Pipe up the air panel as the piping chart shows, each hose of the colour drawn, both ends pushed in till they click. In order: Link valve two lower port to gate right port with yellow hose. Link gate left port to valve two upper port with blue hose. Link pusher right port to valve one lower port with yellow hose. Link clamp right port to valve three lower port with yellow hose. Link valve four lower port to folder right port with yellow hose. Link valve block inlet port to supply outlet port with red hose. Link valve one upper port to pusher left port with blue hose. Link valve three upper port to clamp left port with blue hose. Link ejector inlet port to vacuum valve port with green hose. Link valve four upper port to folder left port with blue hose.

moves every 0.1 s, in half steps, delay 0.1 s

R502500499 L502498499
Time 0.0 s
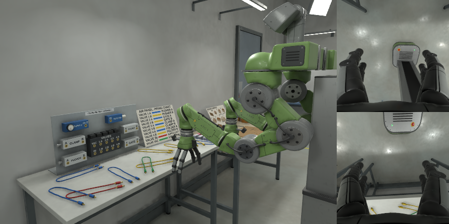C509 R589608565500600500431500428126t518426647i518574647m482574647r482426647e652573529 L522607505500600500569500572126t518574647i518426647m482426647r482574647e579572462

hold
hold
L502500499
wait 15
R502492499 L502494499
R502480499e500482500 L502480499e500482500
R502464499e500466500 L502464499e500466500
R502450499e502458499 L501450497e500458500
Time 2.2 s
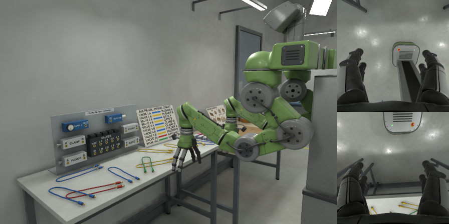C509 R589604565500600500431500428126t518426647i518574647m482574647r482426647e651569530 L522603506500600500569500572126t518574647i518426647m482426647r482574647e579568462

R504448498e502456499 L503448496e502456499
R503452496e502456499 L501452497e502456499
R501456497e500456500 L502456499e500456500
R500462500e498458501 L502462499e500460500
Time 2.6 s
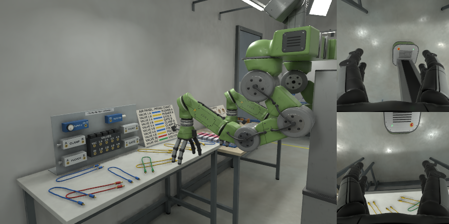C509 R589593565499600500431500428126t518426647i518574647m482574647r482426647e652559529 L522593505500600500569500572126t518574647i518426647m482426647r482574647e579559462

R502478499e500474500 L502478499e502474499
L502492499
hold
hold
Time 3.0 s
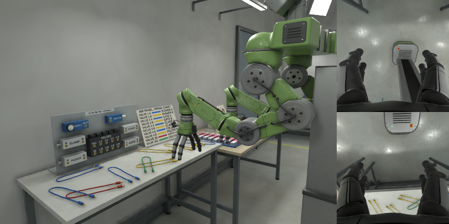C509 R589591565500600500431500428126t518426647i518574647m482574647r482426647e652556529 L523590505500600500569500572126t518574647i518426647m482426647r482574647e579555461

hold
R503502534515498495500t500503500i500497500m500497500r500503500
R503504574532494489500t500509500i500491500m500491500r500509500
R498496619550490484500t500512500i500488500m500488500r500512500
R491484651564486480500t500510500i500489500m500489500r500511500
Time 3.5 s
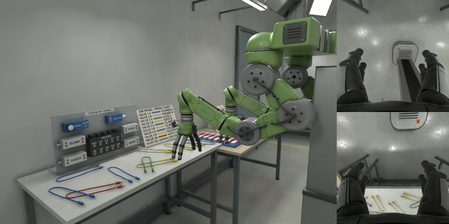C509 R589591572503599510432510427124t518430647i518570647m482570647r482430647e650557531 L523590505500600500569500572126t518574647i518426647m482426647r482574647e579555461

R479464663573482480500t500508500i500489500m500489500r500511500
R465446657575478481500t500506500i500489500m500489500r500511500
R450426644574474484500t500505500i500489500m500489500r500511500e456522524
R437412631573472487500t500506500i500489500m500489500r500511500e460516522
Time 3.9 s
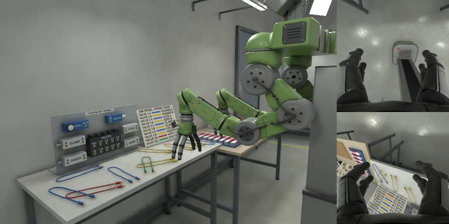C509 R583583610512578561448557437095t518443647i518554647m482554647r482446647e637564538 L522590506500600500569500572126t518574647i518426647m482426647r482574647e580555461

R424398613573468489500t500507500i500489496m500489496r500511496e460514519
R411388597571464490500t500508500i500489492m500489492r500511492e463512520
R405380579570462493500t500508499i500488486m500488486r500512486e470510517
R404372562572458492500t500509496i500489487m500489487r500511487
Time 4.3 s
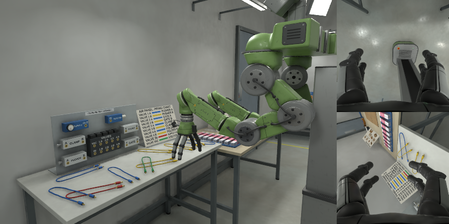C509 R566561635499539592466586463072t518451647i518539642m482539642r482461642e628565543 L523590505500600500569500572126t518574647i518426647m482426647r482574647e579556461

R407366541573452491500t500509493i500489491m500489491r500511491
R410364521573446491500t500509489i500490496m500490496r500511496
R415376495572440487500t500512487i500490499m500490499r500510499
R421394474565438484500t500511491i500495500m500495500r500505500
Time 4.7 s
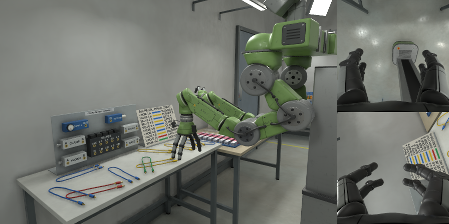C509 R545532643468492594479598501047t518463638i518526631m482526631r482474631e626567546 L522590505500600500569500572126t518574647i518426647m482426647r482574647e580556461

R437430462552448484500t500508495i500496500m500496500r500503500
R454460460540460485500t500506499
R460480459531464485500t500505500
R464480462528466484500t500505500r500501500
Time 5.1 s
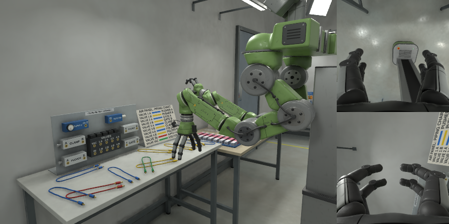C509 R532519636439470574485595526032t518473631i518522631m482522631r482478631e628565547 L523590505500600500569500572126t518574647i518426647m482426647r482574647e580556461

R473488462524470486500t500504499i500497499m500497499r500503499
R482500462520474486500t500501500i500500499m500500499r500501500e519432493
R482510462516476483500t500501500i500501500m500501500e513460498 Le500500500
R481514465515476481500r500499500
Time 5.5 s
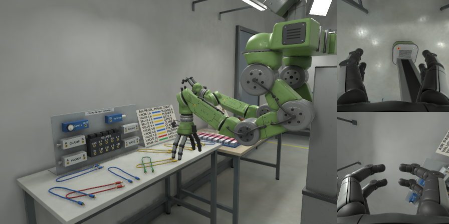C509 R524517626421467552489591540026t518478631i518520630m482520630r482480630e633549545 L523590505500600500569500572126t518574647i518426647m482426647r482574647e579555461

R480518468515478481500i500501501m500501501r500499500e503492505
R482522462518474478500e502502508
R481552443524462462500e504502509
R488588426529450446500e508502512
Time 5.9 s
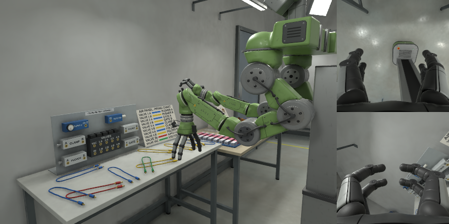C509 R520521620411473536493587548027t518479631i518521631m482521631r482479630e633549546 L523590505500600500569500572126t518574647i518426647m482426647r482574647e579556462

R510622424528448433500e506518513
R529640432525450428500e502532517
R547650441521456425500e497534517
R562648450522460422500e495518512
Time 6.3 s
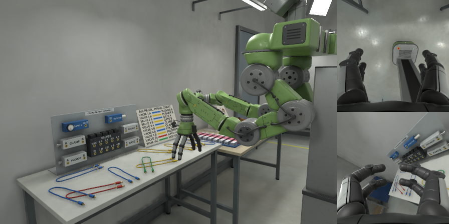C509 R520546603401512501510575565027t518479631i518521631m482521631r482479631e635553548 L523590505500600500569500572126t518574647i518426647m482426647r482574647e579556461

R577644458521466421500e495498507
R590636465522468418500e491496504
R609624478523470415500e490490503
R625608492524474413500e487492502
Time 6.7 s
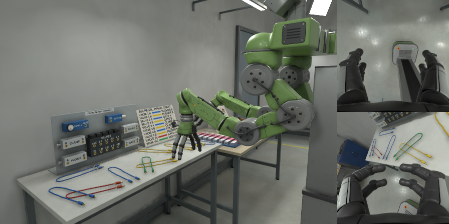C509 R536578594425564485528552581027t518479631i518521631m482521631r482479631e635555549 L523590506500600500569500572126t518574647i518426647m482426647r482574647e579556462

R640584510524480413500e489490501
R645562523526482416500e491492500
R621532526522486431500
R587514520516492450500
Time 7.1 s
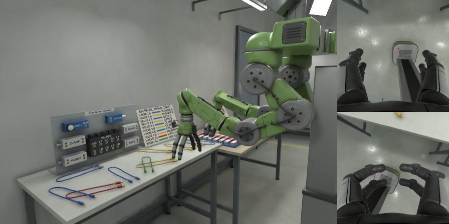C509 R570599598483598495536511593027t518479631i518521631m482521631r482479631e634553548 L523590505500600500569500572126t518574647i518426647m482426647r482574647e579555461

R545502509509496473500
R514500502
hold
R501498497499498498500
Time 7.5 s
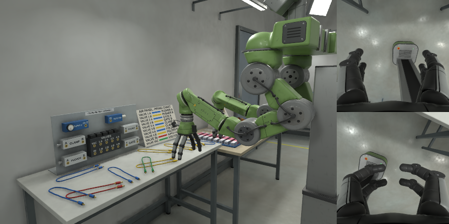C509 R579600600500600500535500594027t518479631i518521631m482521631r482479631e634552547 L523590505500600500569500572126t518574647i518426647m482426647r482574647e579555461

R501498497
hold
hold
hold
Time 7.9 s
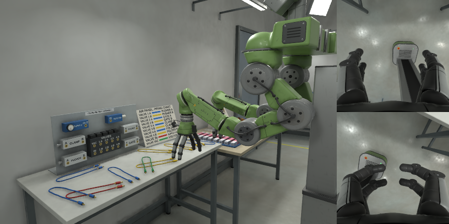C509 R578600600501600500534500594027t518479631i518521631m482521631r482479631e633552548 L523590505500600500569500572126t518574647i518426647m482426647r482574647e579556461

hold
R503498496
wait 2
L501500502t500499500i500501500m500501500r500499500
L498510514500494500500t500494500i500506500m500506500r500494500
L496522533500488500500t500488500i500512500m500512500r500488500
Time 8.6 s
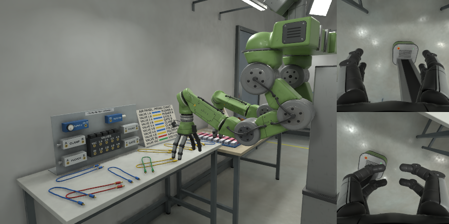C509 R579600600500600500534500594027t518479631i518521631m482521631r482479631e633552548 L522590506500600500569500572126t518574647i518426647m482426647r482574647e579556462

L492536557500482500500t500489500i500512500m500512500r500488500
L488546575501476502500t500491500i500511500m500511500r500489500e469516537
L487552582503474501500t500494500i500511500m500511500r500489500e469506542
L487552582503474501500t500495500i500511500m500511500r500489500e470500543
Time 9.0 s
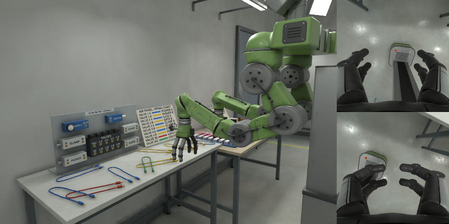C509 R579600600500600500534500594027t518479631i518521631m482521631r482479631e633552548 L520599519500600499557501582103t518560647i518441647m482441647r482559647e572558470

L487550582503474501500t500495500i500511500m500511500r500489500e471496545
L487548579504474503500t500493500i500511498m500511498r500489498e472496547
L487550579504474503500t500492499i500511493m500511493r500489493e472498552
R501500497 L489550579502474504500t500491500i500512489m500512489r500488489e471500554
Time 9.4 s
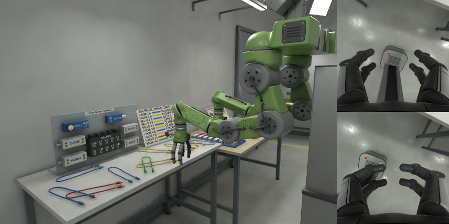C509 R579600600500600500534500594027t518479631i518521631m482521631r482479631e633552547 L517609534501600499543501590086t518554647i518453647m482453647r482547647e567557478

L489540565501478502500t500491498i500513486m500513486r500487486
L494528547503484501500t500491495i500511490m500511490r500489490
L498512523t500491491i500510494m500510494r500490494
Lt500491488i500509498m500509498r500491498
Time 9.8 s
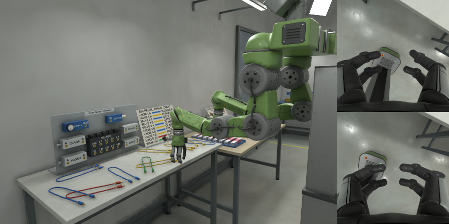C509 R578601600500600500534500594027t518479631i518521631m482521631r482479631e633553547 L514618548501600498528501596057t518542645i518469633m482469633r482531633e561557488

L501498497t500489489i500506499m500506499r500494499
Lt500491493i500505500m500505500r500495500
Lt500492497
Lt500492499 B502498500
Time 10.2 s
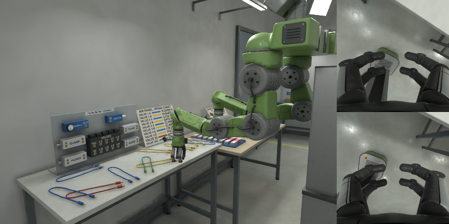C509 R579600600500600500534500594027t518479631i518521631m482521631r482479631e633552547 L514618549500600500527500596035t518529631i518478631m482478631r482522631e561557488

Lt500497499i500501499m500501499r500499499 B507494501
Lt500493497i500509496m500509496r500491496 B514488502
Lt500498500i500501500m500501500r500499500 B521482502
Lt500496499i500506498m500506498r500494498 B527476502
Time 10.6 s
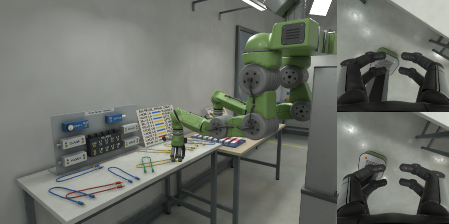C509 R577600604500600500534499594027t518479631i518521631m482521631r482479631e632553555 L513618553500600500527500596023t518521629i518482629m482482629r482518629e560557495

Lt500500501i500496502m500496502r500504502 B533471503
B538467504
Lt500501501 B543463504
B547460504
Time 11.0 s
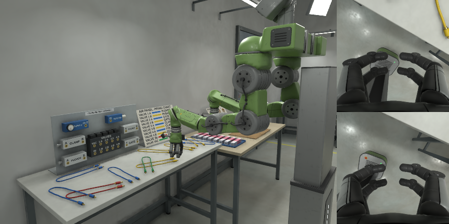C509 R575600623500600500533500594027t518479631i518521631m482521631r482479631e630553575 L511618572500600500526500596024t518520630i518481630m482481630r482519630e558557515

B550457505
B552455505
B554453505
B554453505
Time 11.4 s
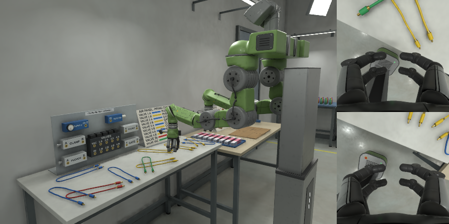C509 R570600651501600500532500595027t518479631i518521631m482521631r482479631e625553604 L507618599500600500525500597025t518521631i518479630m482479630r482520630e555557543

B554454506
B553454505
B551456505
B548458505
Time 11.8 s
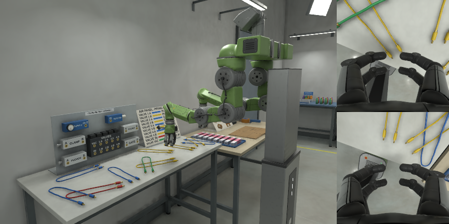C509 R565601677500600500531500595027t518479631i518521631m482521631r482479631e622552626 L502618624500600500524500597025t518521631i518479630m482479630r482521630e552557564

B544462505
B540466504
B535470503
B529474502
